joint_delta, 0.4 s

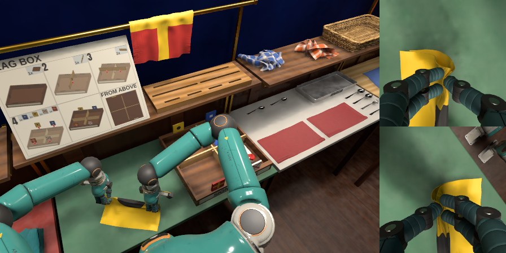R joints 107 48 -96 119 87 -70 -49, 381 -70 864, 3 -3 -100, -79 61 -4, 0, tips 0 -10 145, 12 4 146, -12 4 147. L joints 106 48 -95 94 95 -67 -150, 505 89 864, 4 -4 -100, 79 -61 5, 0, tips 0 10 146, 12 -6 147, -12 -7 146. Torso joints 452. Base. Camera -85 40 1795, 61 -35 -71, -48 -88 2

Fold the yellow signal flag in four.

R461513481449474525438500t500507497i500495498m500493497 L470429502392495510462500t500492497i500507497m500505498 B500500500
